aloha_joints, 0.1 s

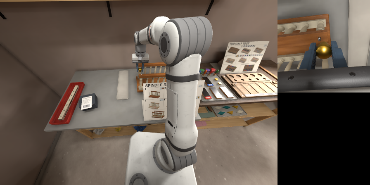R joints -20 24 91 1 65 -167, 574 190 256, -1 1 -100, -12 99 1, 26. Torso joints 482. Base. Camera -1 155 707, 62 5 -79, 8 -100 0
[-0.350, 0.421, 1.589, 0.014, 1.134, -2.918, 0.24, 0.482, 0.000, 0.000, 0.000]

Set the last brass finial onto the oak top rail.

[-0.337, 0.431, 1.613, 0.005, 1.101, -2.936, 0.00, 0.482, 0.000, 0.000, 0.000]
